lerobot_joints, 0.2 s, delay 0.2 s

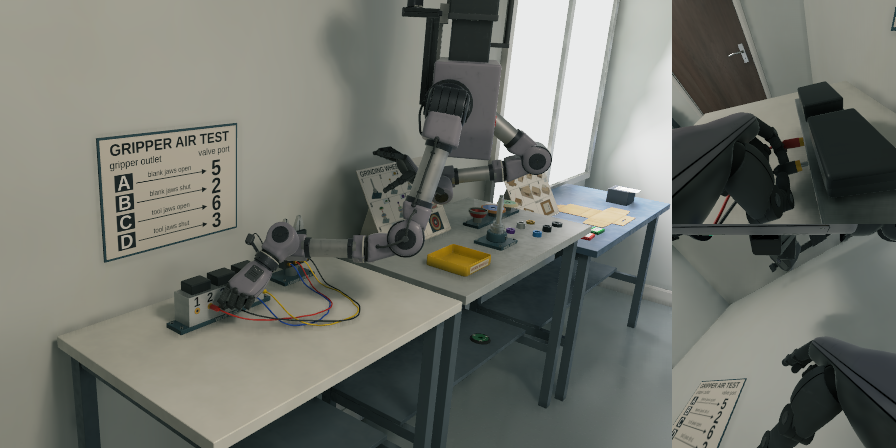R joints -60 6 139 156 -42 -135, 224 -73 305, 82 54 -17, 27 -11 96, 96, tips 15 -12 123, 26 105 124, 5 106 125, -16 106 122, -40 102 103. L joints 7 15 79 -23 -59 92, 521 481 40, 36 -3 -93, -24 -97 -6, 1, tips 14 -35 107, 22 -56 109, 5 -45 64, -12 -43 56, -28 -40 51. Torso joints 577. Base. Camera -7 1887 746, 18 -94 -30, -98 -20 5
{"right_j1.pos": -60.1, "right_j2.pos": 5.7, "right_j3.pos": 139.0, "right_j4.pos": 155.9, "right_j5.pos": -42.1, "right_j6.pos": -135.4, "right_grip.pos": 100, "right_thumb_x.pos": 15.0, "right_thumb_y.pos": -12.1, "right_thumb_z.pos": 123.1, "right_index_x.pos": 25.9, "right_index_y.pos": 105.5, "right_index_z.pos": 124.4, "right_middle_x.pos": 5.0, "right_middle_y.pos": 106.4, "right_middle_z.pos": 125.3, "right_ring_x.pos": -16.1, "right_ring_y.pos": 106.2, "right_ring_z.pos": 121.7, "right_little_x.pos": -39.7, "right_little_y.pos": 102.0, "right_little_z.pos": 103.2, "left_j1.pos": 6.6, "left_j2.pos": 15.5, "left_j3.pos": 78.8, "left_j4.pos": -22.9, "left_j5.pos": -59.1, "left_j6.pos": 92.2, "left_grip.pos": 1, "left_thumb_x.pos": 13.9, "left_thumb_y.pos": -34.7, "left_thumb_z.pos": 106.9, "left_index_x.pos": 21.6, "left_index_y.pos": -55.7, "left_index_z.pos": 109.3, "left_middle_x.pos": 5.0, "left_middle_y.pos": -44.9, "left_middle_z.pos": 63.8, "left_ring_x.pos": -11.8, "left_ring_y.pos": -42.8, "left_ring_z.pos": 56.1, "left_little_x.pos": -27.7, "left_little_y.pos": -39.9, "left_little_z.pos": 51.3, "t1.pos": 577.4, "forward.pos": 0.0, "left.pos": 0.0, "turn_left.pos": 0.0}

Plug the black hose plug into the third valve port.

{"right_j1.pos": -59.6, "right_j2.pos": 6.7, "right_j3.pos": 138.9, "right_j4.pos": 157.1, "right_j5.pos": -41.5, "right_j6.pos": -136.2, "right_grip.pos": 100, "right_thumb_x.pos": 15.0, "right_thumb_y.pos": -12.0, "right_thumb_z.pos": 123.1, "right_index_x.pos": 25.9, "right_index_y.pos": 105.4, "right_index_z.pos": 124.4, "right_middle_x.pos": 5.0, "right_middle_y.pos": 106.3, "right_middle_z.pos": 125.3, "right_ring_x.pos": -16.1, "right_ring_y.pos": 106.2, "right_ring_z.pos": 121.8, "right_little_x.pos": -39.7, "right_little_y.pos": 102.0, "right_little_z.pos": 103.2, "left_j1.pos": 8.7, "left_j2.pos": 13.6, "left_j3.pos": 77.3, "left_j4.pos": -24.5, "left_j5.pos": -58.9, "left_j6.pos": 91.8, "left_grip.pos": 0, "left_thumb_x.pos": 19.2, "left_thumb_y.pos": -53.5, "left_thumb_z.pos": 97.4, "left_index_x.pos": 20.6, "left_index_y.pos": -35.5, "left_index_z.pos": 95.2, "left_middle_x.pos": 5.0, "left_middle_y.pos": -44.6, "left_middle_z.pos": 63.4, "left_ring_x.pos": -11.6, "left_ring_y.pos": -42.7, "left_ring_z.pos": 55.9, "left_little_x.pos": -27.3, "left_little_y.pos": -39.3, "left_little_z.pos": 51.4, "t1.pos": 577.4, "forward.pos": 0.0, "left.pos": -0.1, "turn_left.pos": 0.0}
